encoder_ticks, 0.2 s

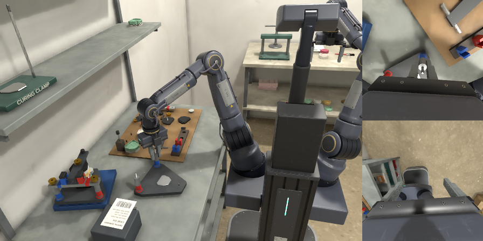R joints -24 19 7 55 -21 115 24, 418 -153 311, 0 0 -100, 0 -100 0, 110. L joints 16 8 -120 99 22 71 -91, -122 520 73, 0 0 -100, 75 -66 0, 19. Torso joints 355. Base. Camera -953 124 799, 81 26 -53, 27 -96 -7
1770,2263,2132,2677,1804,3360,2322,110,2231,2134,685,3174,2299,2861,1009,19,355,0,0,2048

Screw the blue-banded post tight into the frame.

1769,2263,2132,2677,1804,3360,2322,110,2217,2129,676,3173,2292,2858,907,11,355,0,0,2048
